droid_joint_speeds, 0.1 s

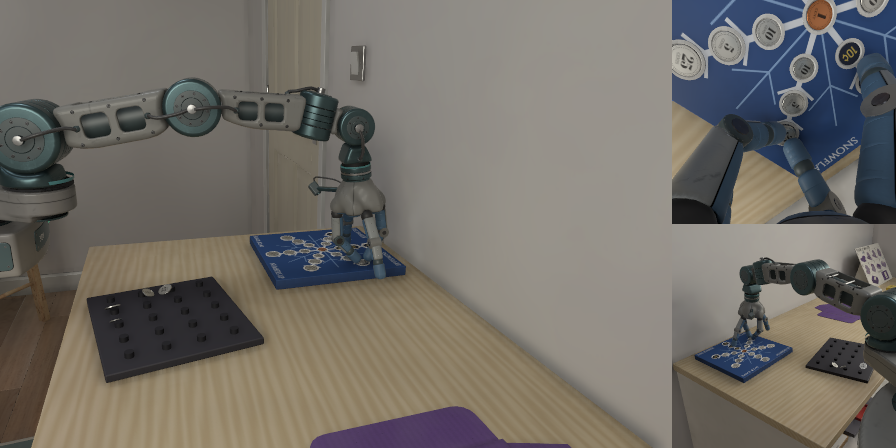R joints 36 -26 71 32 -1 70 -5, 761 -202 40, 11 -1 -99, 99 -9 11, 4, tips 0 -11 157, 97 0 156, 0 13 158, -97 0 156. Torso joints 548. Base. Camera 321 -1077 403, 38 88 -29, 92 -39 3

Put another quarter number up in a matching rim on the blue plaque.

[0.00, 0.00, 0.00, 0.00, 0.00, 0.00, 0.00, 0.98, 0.000, -0.045, 0.014, 0.059, 0.000, -0.037, 0.000, 0.065, 0.025, -0.090, 0.000, -0.063, 0.000, 0.000, 0.000, 0.00]
